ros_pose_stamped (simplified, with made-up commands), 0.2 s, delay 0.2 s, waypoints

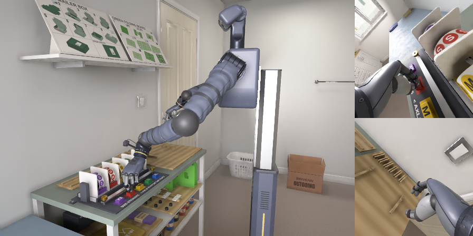R 481 -329 192, 0 1 -100, 100 0 0, 46, tips 15 16 124, 24 77 125, 7 77 126, -10 40 66, -21 39 60. L 464 369 33, 1 1 -100, -21 -98 -1, 0, tips 14 -44 123, 24 -50 125, 7 -51 124, -10 -43 56, -22 -41 51. Base. Camera 26 1241 492, 25 -96 -16, -97 -25 0
right_pose: {position: {x: 0.4808, y: -0.3293, z: 0.1922}, orientation: {x: -0.708, y: -0.706, z: -0.002, w: 0.002}}
right_gripper: {position: 0.0456}
right_thumb: {thumb_x: 0.0152, thumb_y: 0.0164, thumb_z: 0.1245}
right_index: {index_x: 0.0237, index_y: 0.0765, index_z: 0.1252}
right_middle: {middle_x: 0.0066, middle_y: 0.0774, middle_z: 0.1258}
right_ring: {ring_x: -0.0097, ring_y: 0.0402, ring_z: 0.0659}
right_little: {little_x: -0.0215, little_y: 0.0391, little_z: 0.0598}
left_pose: {position: {x: 0.4636, y: 0.3690, z: 0.0327}, orientation: {x: -0.994, y: 0.105, z: -0.003, w: 0.006}}
left_gripper: {position: 0.0000}
left_thumb: {thumb_x: 0.0142, thumb_y: -0.0437, thumb_z: 0.1234}
left_index: {index_x: 0.0236, index_y: -0.0498, index_z: 0.1249}
left_middle: {middle_x: 0.0067, middle_y: -0.0509, middle_z: 0.1245}
left_ring: {ring_x: -0.0101, ring_y: -0.0430, ring_z: 0.0563}
left_little: {little_x: -0.0218, little_y: -0.0413, little_z: 0.0511}
base: {forward: 0.0000, left: 0.0000, turn_left: 0.000}

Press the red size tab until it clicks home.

right_pose: {position: {x: 0.4837, y: -0.3275, z: 0.1923}, orientation: {x: -0.703, y: -0.711, z: -0.004, w: 0.002}}
right_gripper: {position: 0.0454}
right_index: {index_x: 0.0237, index_y: 0.0763, index_z: 0.1252}
right_ring: {ring_x: -0.0097, ring_y: 0.0402, ring_z: 0.0651}
right_little: {little_x: -0.0211, little_y: 0.0392, little_z: 0.0592}
left_pose: {position: {x: 0.4579, y: 0.3424, z: 0.0470}, orientation: {x: -0.994, y: 0.106, z: 0.003, w: 0.002}}
left_gripper: {position: 0.0002}
left_thumb: {thumb_x: 0.0158, thumb_y: -0.0523, thumb_z: 0.1205}
left_index: {index_x: 0.0224, index_y: -0.0459, index_z: 0.1237}
left_middle: {middle_x: 0.0062, middle_y: -0.0465, middle_z: 0.1226}
left_ring: {ring_x: -0.0102, ring_y: -0.0424, ring_z: 0.0563}
left_little: {little_x: -0.0215, little_y: -0.0413, little_z: 0.0510}
base: {forward: 0.0001, left: 0.0000, turn_left: 0.000}
